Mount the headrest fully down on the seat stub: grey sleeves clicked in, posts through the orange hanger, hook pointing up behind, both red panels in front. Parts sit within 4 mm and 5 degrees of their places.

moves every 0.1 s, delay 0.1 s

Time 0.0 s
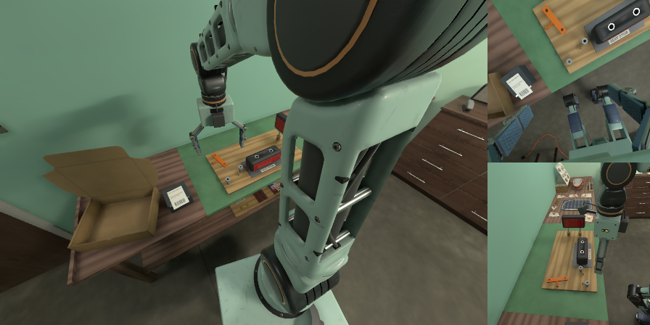C547 R478599355500600500596500527138e516502281

hold
B502497500
B507491500
B514483500
B520476500
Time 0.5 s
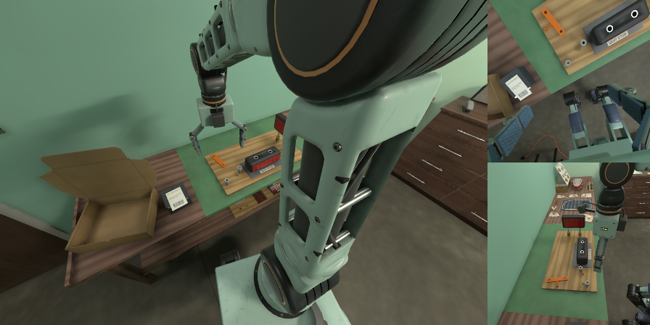C547 R478599355500600500596500527138e516502281

B523472500
B524471500
B521473500
B517479500
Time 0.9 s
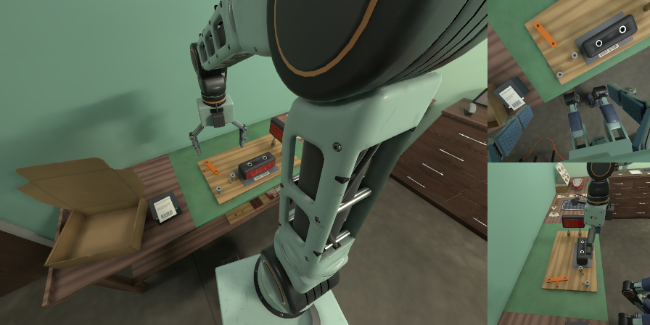C547 R478599355500600500596500527138e516502281

B510488500
hold
hold
R500503500500502500460 B500500500
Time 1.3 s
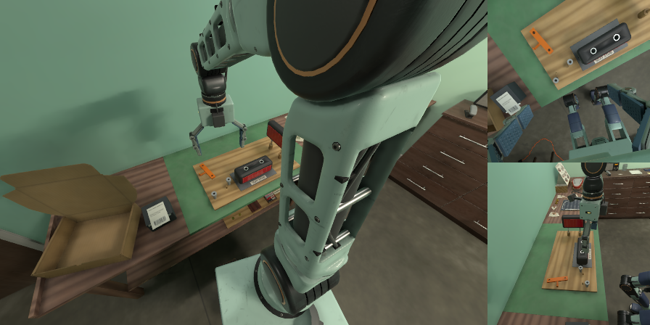C547 R478599355500600499596500527138e516502281

R500508503500505500460
R501516506500510500460
R500522506500514500460
R500526507500516500460
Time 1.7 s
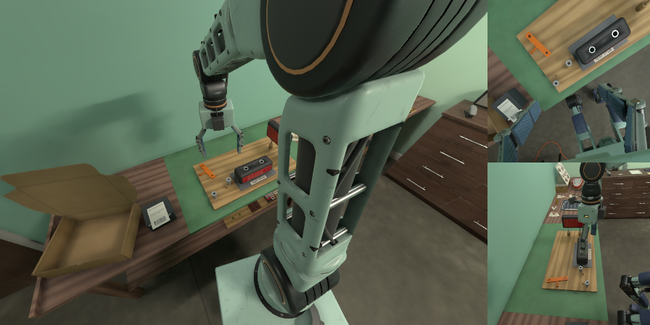C547 R478605357500600499599500513099e515503284

R501528509500517500460
R501528509501518500460
R500529509501518500460
R500529509500518500460
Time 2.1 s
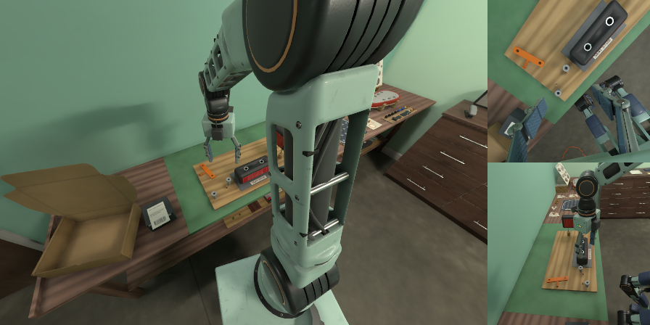C547 R479618361500600499599500486079e511505292

R500529510500519500465
R501528509501518500500
R501528509501518500500
R501529509501518500500
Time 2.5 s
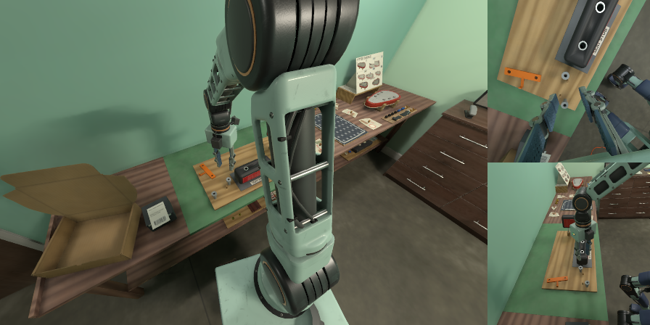C547 R479631365500600499591500458044e506509300

R500528509501518500500
R500528508500517500500
R500526507500514500500
R501521504501508501500
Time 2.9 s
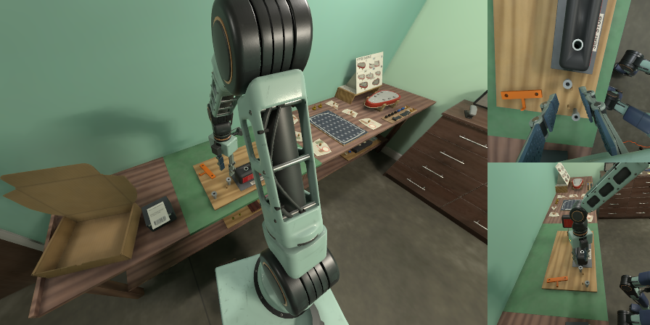C547 R479643369501600499578499437044e502514308

R500515501501503501500
R500508500
hold
hold
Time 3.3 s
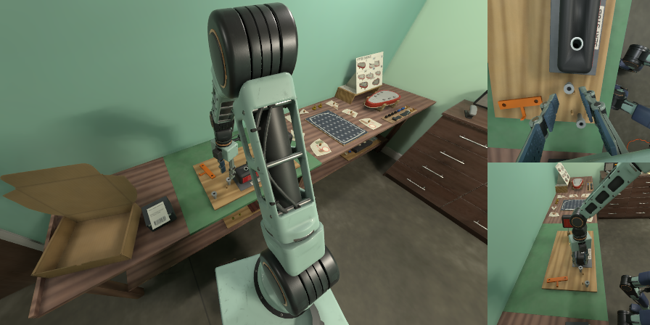C547 R479647369500600500576500435044e501516310

hold
hold
R501504501
R501510501
R501518501
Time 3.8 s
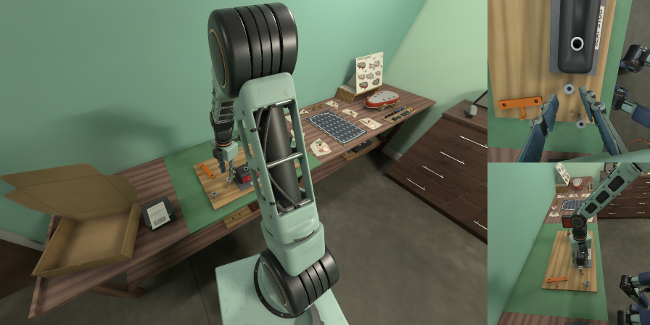C547 R479648369500600500576500435044e500516311

R501522500
R501519500
R500513500
hold
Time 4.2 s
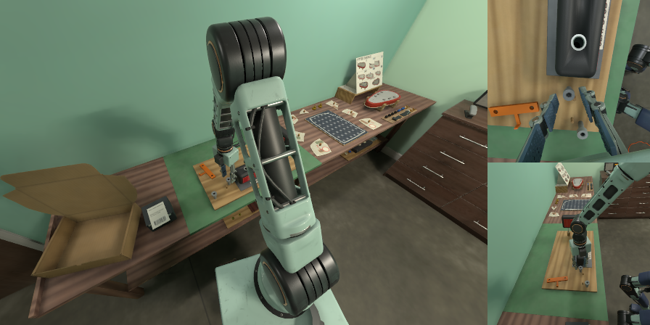C547 R480657369500600500576500435044e498520316

hold
R500500500
hold
hold
hold
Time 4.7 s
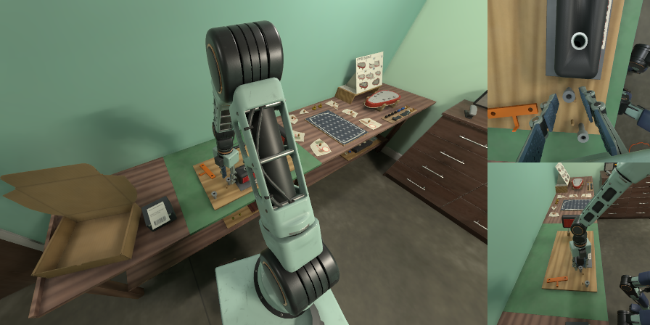C547 R479657369500600500576500435044e498520316

R500500500500500500466
hold
hold
hold
hold
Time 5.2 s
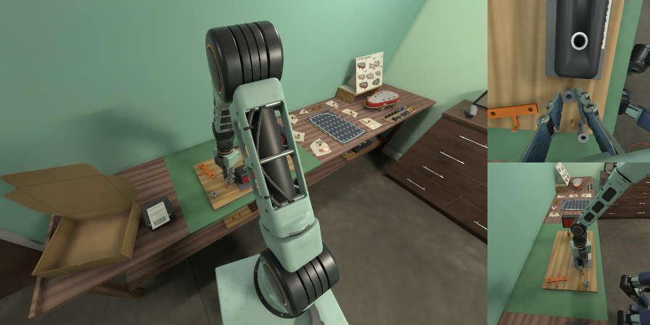C547 R479657369500600500576500435024e498520316

hold
hold
hold
R500497500
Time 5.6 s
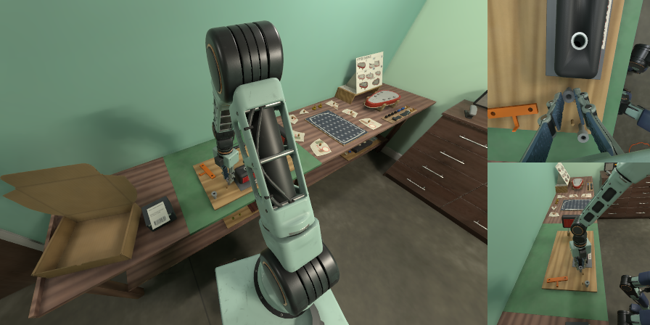C547 R479658369500600500576500435023e498520316

R500491500
R500480500
R500468501
R503459502
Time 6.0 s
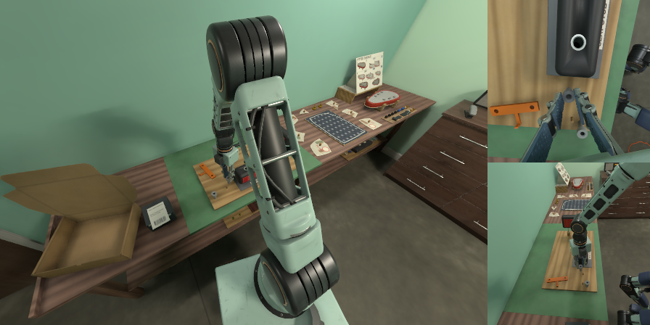C547 R480651369500600500576500435023e500516311

R508454504
R519461509
R533473518
R543487523
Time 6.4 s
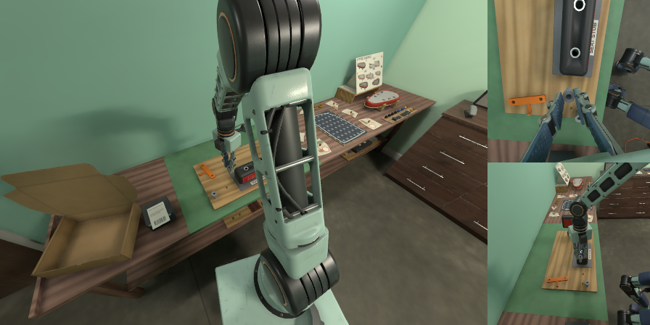C547 R485633373499600500576501435023e507511305

R547496525
R547500525
R546501525
R543500523
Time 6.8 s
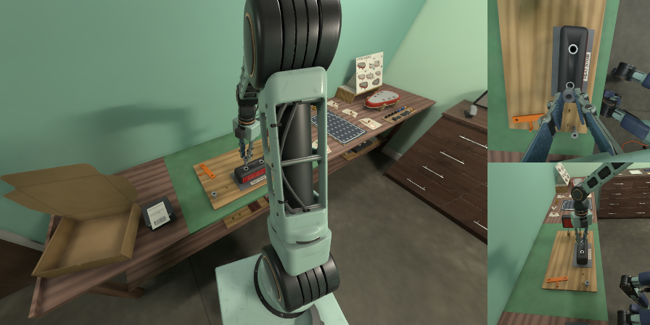C547 R505631383499600499576500435023e513513311

R540501521
R530504516
R516509509
R505508503
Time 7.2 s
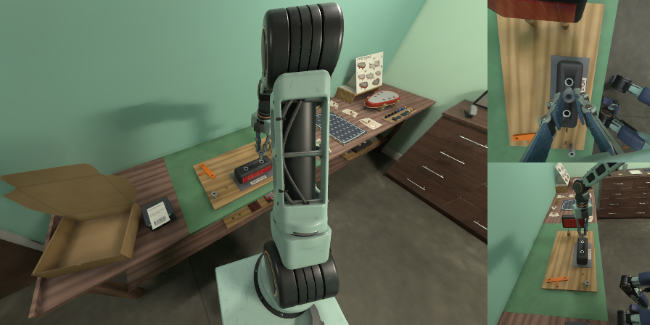C547 R520633391499600500576500435023e517517317

hold
R500501500
hold
hold
hold
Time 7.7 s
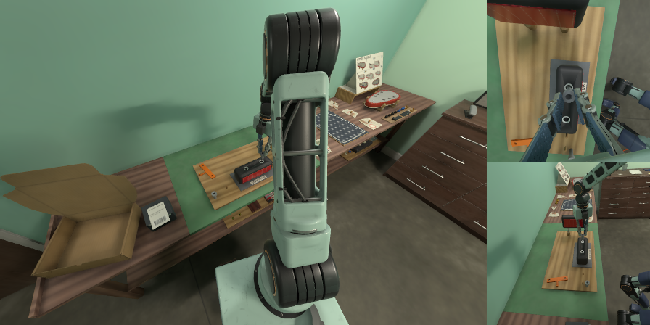C547 R521634392500600500576500435023e517517318

R499505500
R499510500
R499513500
R499513500
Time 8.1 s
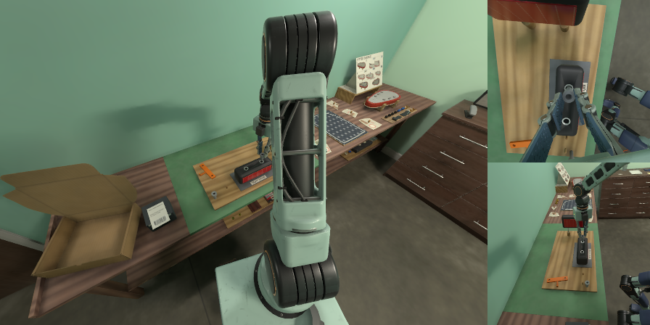C547 R521638392500600500576500435023e517518319

R499516500
R500520500
R500519500
R500517500
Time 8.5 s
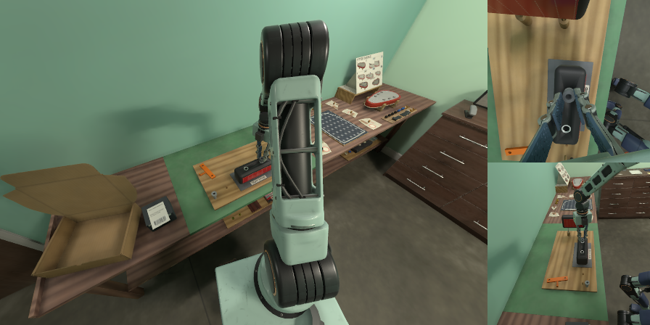C547 R521646392499600500576500435023e517521323

R500513500
R499515500
R499516500
hold
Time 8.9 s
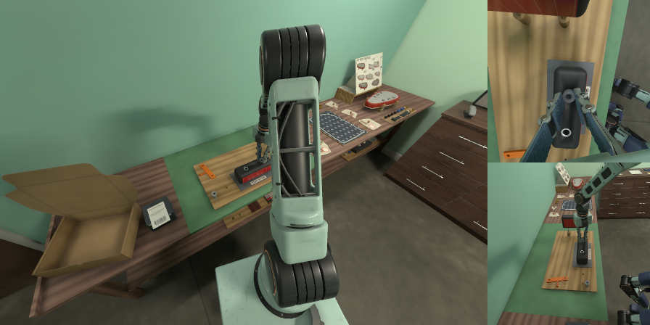C547 R521647393499600501576501435023e516522325

R499512499
R499508500
R499504500
R499500500
hold
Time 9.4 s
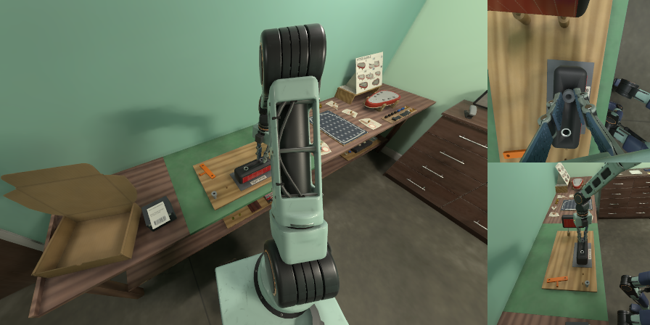C547 R521646392500600500576500435023e516521323

R500500500
hold
hold
R500498500
hold
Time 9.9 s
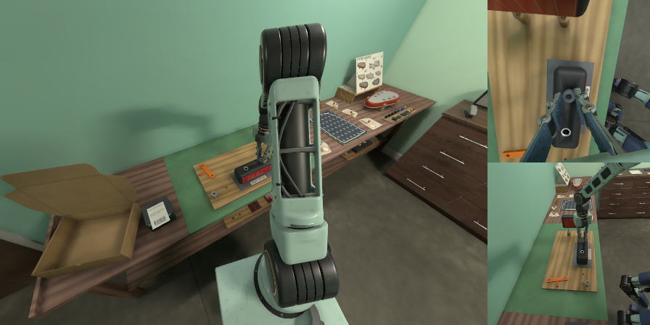C547 R521646392500600500576500435023e517521323

R500498500
hold
hold
hold
R500497500
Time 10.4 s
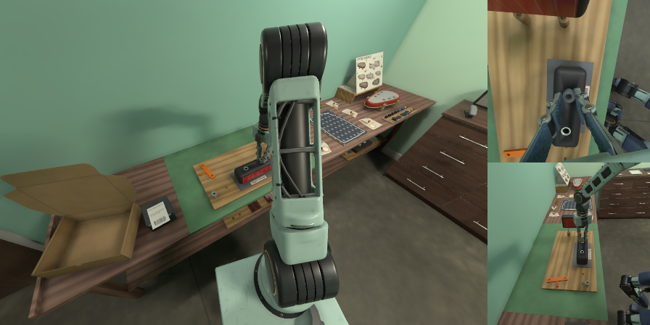C547 R521646392500600500576500435023e517521323

R500495500
R500494500
R500495500
R500499500
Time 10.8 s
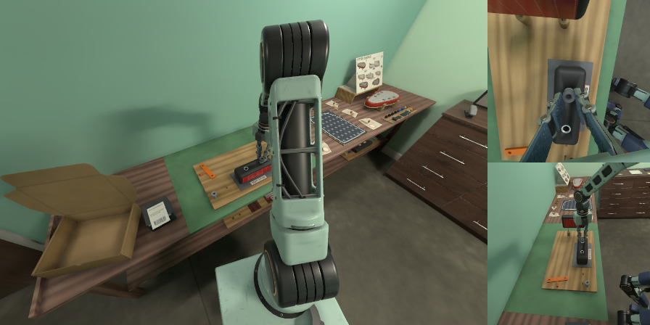C547 R521643392499600500576500435023e517520322

R500505500
R500509500
R500508500
R500505500
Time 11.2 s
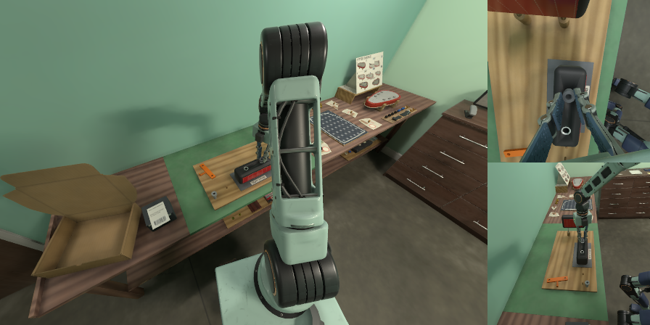C547 R521646392500600500576500435023e516521323

hold
hold
R500500500500500500518
hold
hold
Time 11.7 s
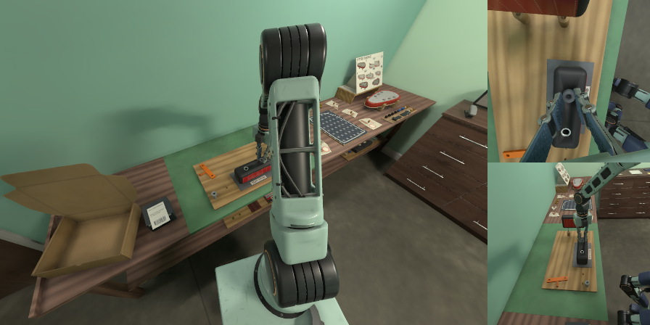C547 R521646392499600500576500435026e516521323

hold
hold
R500497500
R499494500
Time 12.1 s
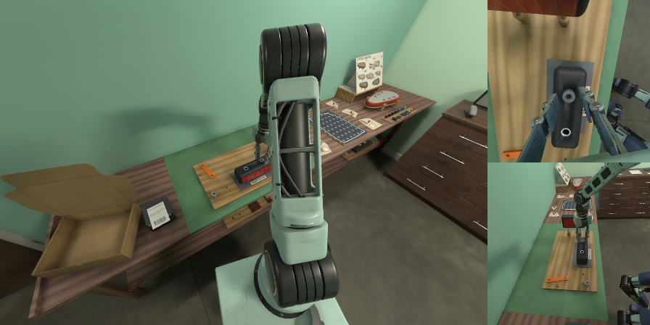C547 R521646392499600500576500435041e517521323

R499492500
R500493500
R500496500
hold
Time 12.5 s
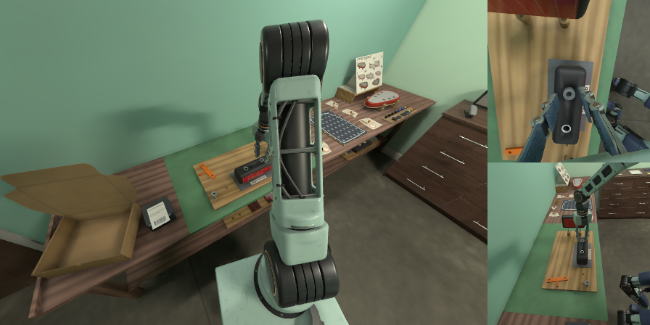C547 R521643392500600500576500435041e516520322

hold
R500500500500500500460
hold
hold
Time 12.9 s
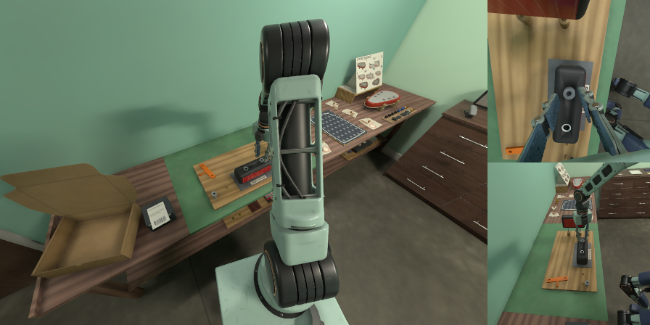C547 R520643392500600500576500435030e516520322

hold
hold
hold
R500501500
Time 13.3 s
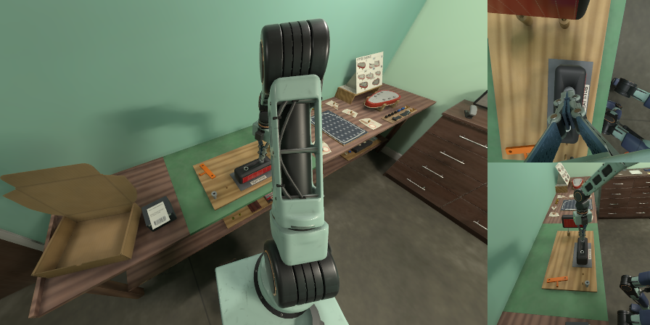C547 R520643392500600500576500435000e516520322

R500504500
R500508500
R500512500
R500513500
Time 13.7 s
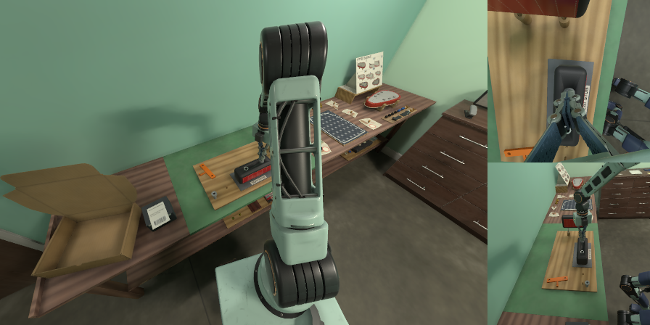C547 R520646392500600500576500435000e516521323

R500513500
R500517500
hold
hold
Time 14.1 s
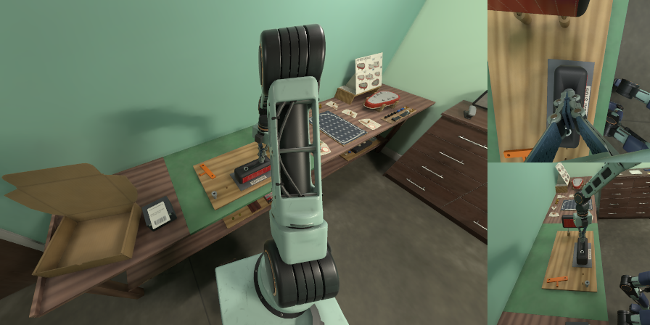C547 R520646393499600501576501435000e516522325

hold
R500518500
R500519500
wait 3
R500516500
R500512500
R500505500
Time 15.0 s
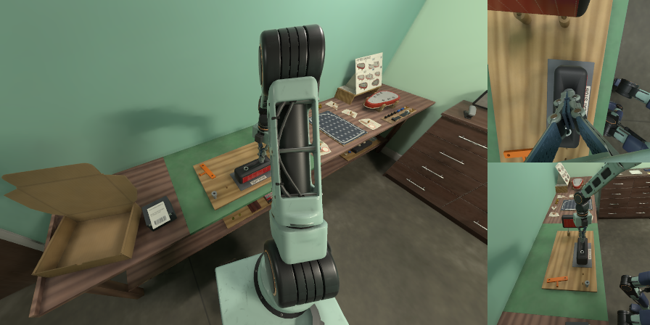C547 R521646393499600500576501435000e516522324

R500499500
R500495500
R500492500
hold
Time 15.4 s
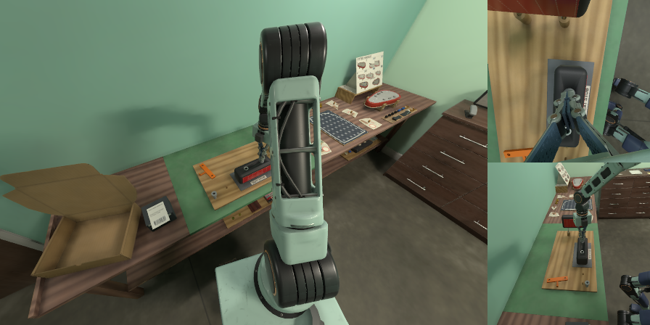C547 R521645392500600500576500435000e516521322

R500498500
hold
hold
R500501500500500500540
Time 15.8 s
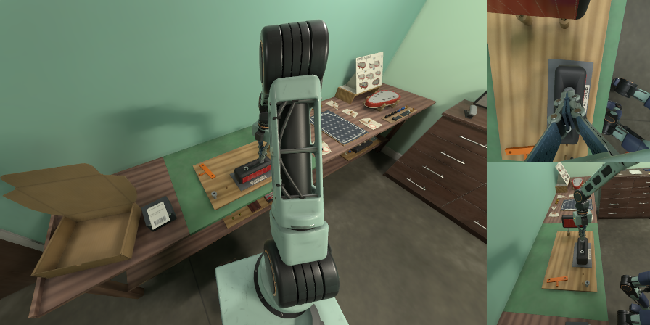C547 R521644392500600500576500435000e516520322

R500501500500500500540
R500500500500500500540
R500500500500500500533
hold
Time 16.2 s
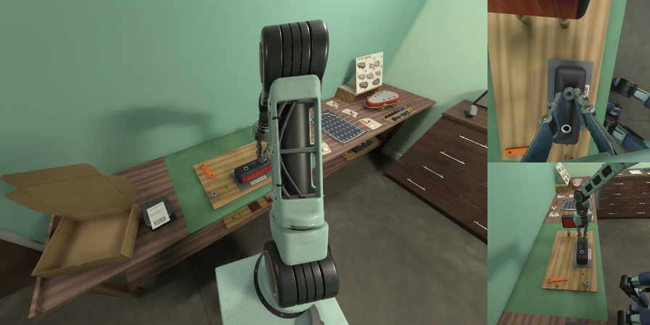C547 R521644392500600500576500435035e516520322

hold
R500501500
R500503500
R500506500
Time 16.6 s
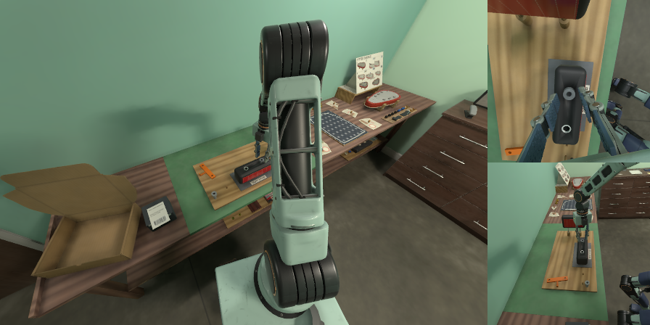C547 R521644392500600500576500435041e516521322

R500507500
R500507500
hold
hold
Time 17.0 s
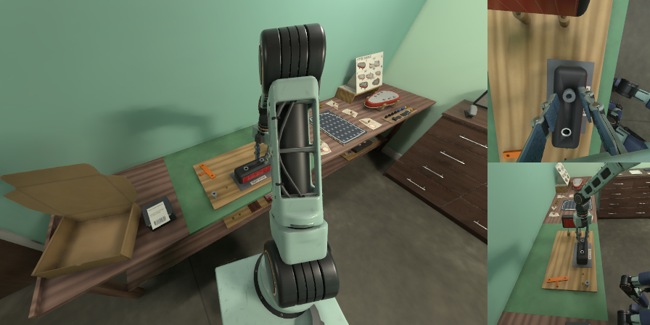C547 R521647392500600500576500435041e516522323

R500500500
hold
hold
R500500500500500500469
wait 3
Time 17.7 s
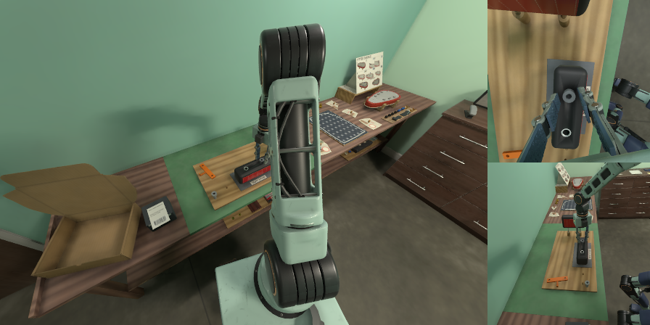C547 R521647392500600500576500435029e516522323

hold
hold
hold
hold
